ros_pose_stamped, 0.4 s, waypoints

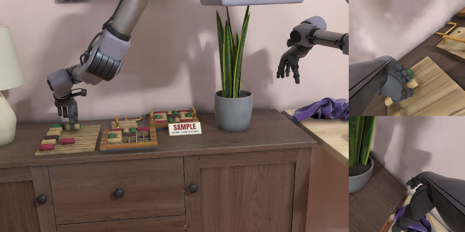R 302 -328 185, 0 1 -100, 100 0 0, 96, tips 15 -12 123, 26 105 124, 5 106 125, -16 106 122, -40 102 103. L 491 494 37, 0 0 -100, -99 16 0, 17, tips 15 -30 124, 22 -61 126, 5 -62 125, -11 -40 60, -27 -38 55. Base. Camera -1003 505 499, 92 -26 -29, -28 -96 -3
right_pose: {position: {x: 0.3015, y: -0.3284, z: 0.1853}, orientation: {x: -0.706, y: -0.708, z: -0.006, w: 0.004}}
right_gripper: {position: 0.0960}
right_thumb: {thumb_x: 0.0150, thumb_y: -0.0120, thumb_z: 0.1231}
right_index: {index_x: 0.0259, index_y: 0.1054, index_z: 0.1244}
right_middle: {middle_x: 0.0050, middle_y: 0.1063, middle_z: 0.1253}
right_ring: {ring_x: -0.0161, ring_y: 0.1062, ring_z: 0.1217}
right_little: {little_x: -0.0397, little_y: 0.1020, little_z: 0.1032}
left_pose: {position: {x: 0.4911, y: 0.4944, z: 0.0370}, orientation: {x: -0.647, y: 0.762, z: 0.000, w: 0.000}}
left_gripper: {position: 0.0172}
left_thumb: {thumb_x: 0.0145, thumb_y: -0.0296, thumb_z: 0.1241}
left_index: {index_x: 0.0217, index_y: -0.0614, index_z: 0.1256}
left_middle: {middle_x: 0.0050, middle_y: -0.0621, middle_z: 0.1250}
left_ring: {ring_x: -0.0114, ring_y: -0.0401, ring_z: 0.0603}
left_little: {little_x: -0.0272, little_y: -0.0380, little_z: 0.0550}
base: {forward: 0.0000, left: 0.0000, turn_left: 0.000}

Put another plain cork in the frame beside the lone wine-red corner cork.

right_pose: {position: {x: 0.3010, y: -0.3285, z: 0.1854}, orientation: {x: -0.706, y: -0.708, z: -0.006, w: 0.005}}
left_pose: {position: {x: 0.4538, y: 0.4335, z: 0.0747}, orientation: {x: -0.642, y: 0.766, z: -0.017, w: 0.036}}
left_gripper: {position: 0.0024}
left_thumb: {thumb_x: 0.0166, thumb_y: -0.0413, thumb_z: 0.1208}
left_index: {index_x: 0.0207, index_y: -0.0545, index_z: 0.1235}
left_middle: {middle_x: 0.0050, middle_y: -0.0579, middle_z: 0.1234}
left_ring: {ring_x: -0.0114, ring_y: -0.0411, ring_z: 0.0573}
left_little: {little_x: -0.0272, little_y: -0.0390, little_z: 0.0530}
base: {forward: -0.0001, left: 0.0002, turn_left: 0.000}
